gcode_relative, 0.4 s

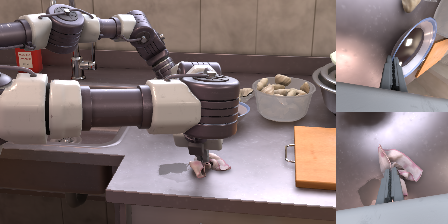R 629 -49 6, 39 33 -86, 64 -77 0, 3. L 763 176 34, 29 -49 -82, 42 -71 57, 2. Camera -139 -1018 627, 53 77 -37, 82 -57 -2

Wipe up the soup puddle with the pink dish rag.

T1 G91 G1 X7.0 Y-13.9 Z-0.9 A0.0 B0.0 C0.0 S0.0
T2 G91 G1 X0.1 Y-0.2 Z0.0 A0.0 B0.0 C0.0 S0.0
